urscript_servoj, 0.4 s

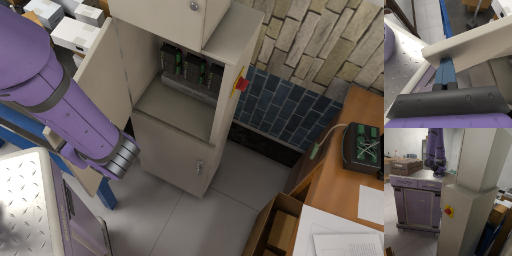R joints 99 26 0 140 -139 -64 3, 299 -361 1046, 66 47 -59, 64 -76 11, 0. Camera -93 -480 1726, 43 -18 -88, -31 -95 5
servoj([1.7228, 0.4616, 0.0046, 2.4446, -2.4312, -1.1148, 0.0513])
rq_move(255)

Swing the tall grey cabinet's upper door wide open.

servoj([1.7166, 0.4501, 0.0080, 2.4699, -2.4142, -1.1011, 0.0461])
